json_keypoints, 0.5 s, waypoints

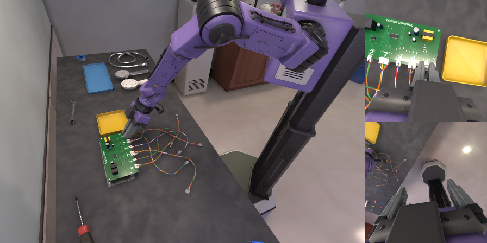R 418 69 1243, 0 0 -100, 0 -100 0, 94. L 557 449 840, 37 37 -85, 71 -70 0, 12. Camera 207 893 1421, 21 -70 -68, -93 -36 8
{"right": {"points": [418.4, 68.8, 1363.5, 418.3, 125.7, 1243.5, 418.4, 11.7, 1243.5]}, "left": {"points": [513.1, 403.9, 942.4, 568.4, 437.4, 840.0, 545.9, 459.7, 840.1]}}

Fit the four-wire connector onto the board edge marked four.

{"right": {"points": [418.3, 68.4, 1363.4, 418.3, 125.4, 1243.4, 418.3, 11.4, 1243.4]}, "left": {"points": [512.8, 402.0, 942.1, 573.5, 430.0, 839.7, 540.0, 463.2, 839.8]}}
